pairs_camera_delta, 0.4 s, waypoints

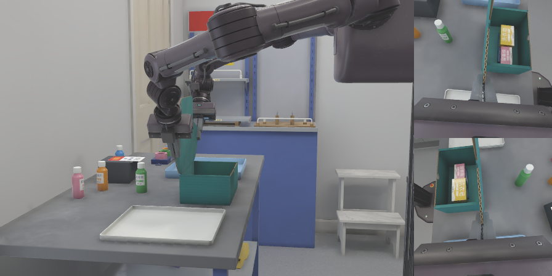R -34 -7 1668, -9 88 -46, -99 -2 16, 2. L -86 38 1346, 9 72 69, 99 1 -14, 2. Base. Camera 388, -1 -99 -14

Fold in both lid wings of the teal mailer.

R: position x=+20 y=+1 z=-7 rotation rx=+0.3 ry=+16.3 rz=+2.1 grip=-2 | L: position x=+21 y=-1 z=+1 rotation rx=+0.2 ry=-16.4 rz=-2.4 grip=-2 | base forward=+0 left=+0 turn_left=+0.0
